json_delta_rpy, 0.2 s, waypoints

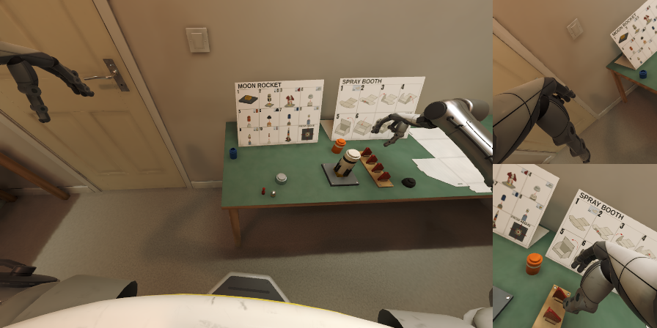R 730 -521 133, 4 18 -98, 99 13 6, 63, tips 12 11 134, 26 91 136, 7 91 136, -11 44 71. L 470 480 383, 0 0 -100, -100 0 0, 104, tips 9 10 133, 25 -112 135, 7 -113 135, -11 -113 131. Base. Camera 132 7 592, 65 6 -76, 9 -100 0

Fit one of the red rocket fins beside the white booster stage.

{"right": {"position": {"x": 5.2, "y": -7.4, "z": -75.3}, "rotation": {"roll": -4.2, "pitch": 0.8, "yaw": -2.5}, "grip": 0.62, "thumb": {"thumb_x": -0.1, "thumb_y": 0.1, "thumb_z": 0.0}, "index": {"index_x": 0.2, "index_y": -0.1, "index_z": 0.0}, "middle": {"middle_x": 0.0, "middle_y": 0.9, "middle_z": 0.0}, "ring": {"ring_x": 0.0, "ring_y": -0.2, "ring_z": -0.6}}, "left": {"position": {"x": -0.3, "y": 0.4, "z": -0.1}}, "base": {"forward": -0.1, "left": 0.5, "turn_left": 0.0}}
